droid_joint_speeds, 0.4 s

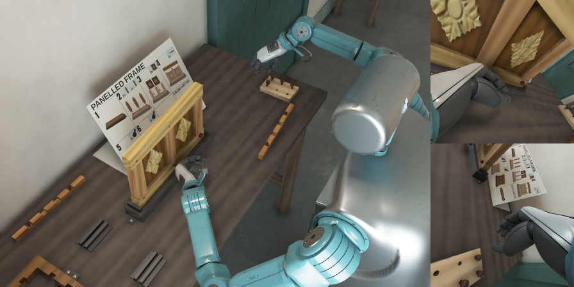R joints 54 64 -35 82 83 -61 -42, 581 -444 121, 19 -15 -97, 74 67 4, 24, tips 15 28 124, 24 66 125, 7 66 125. L joints 45 26 -53 90 53 -26 78, 571 -15 66, 1 -95 -31, -98 -8 21, 4, tips 16 -37 125, 21 -56 125, 4 -56 125. Torso joints 261. Base. Camera 25 758 1239, 35 -55 -76, -85 -53 0

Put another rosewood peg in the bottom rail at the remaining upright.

[0.16, -0.19, -0.01, -0.66, 0.10, -0.23, 0.04, 0.75, 0.000, 0.000, 0.000, 0.000, 0.000, 0.000, 0.000, 0.000, 0.000, 0.00, 0.00, 0.00, 0.00, 0.00, 0.00, 0.00, 0.94, 0.000, 0.000, 0.000, 0.000, 0.000, 0.000, 0.000, -0.003, 0.001, 0.000, 0.000, 0.000, 0.000]
